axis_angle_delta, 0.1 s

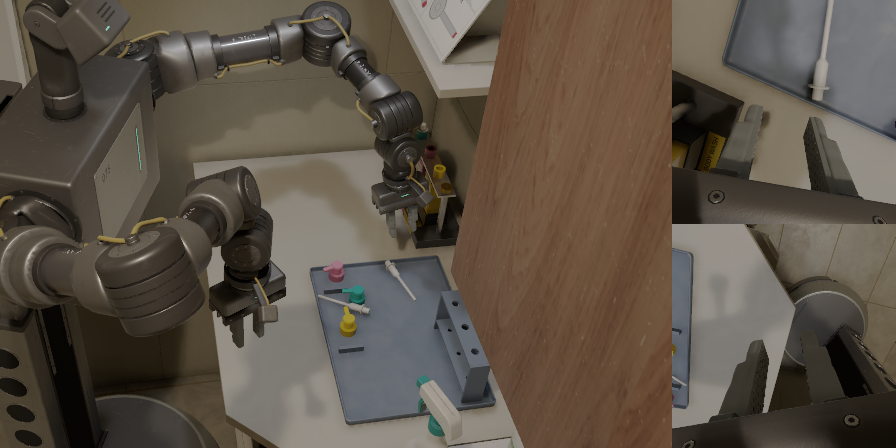R 401 -204 275, 0 0 -100, -68 -73 0, 28. L 615 288 108, 16 0 -99, -86 -50 -14, 35. Base. Camera 619 -1077 1327, -8 74 -67, 99 16 6

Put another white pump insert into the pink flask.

right position: 0.0 0.0 0.0; rotation: -0.76 -0.65 0.08 0.1
left position: -0.2 -3.4 -3.0; rotation: -0.74 0.26 0.62 10.6
base: 0.0 0.0 0.0
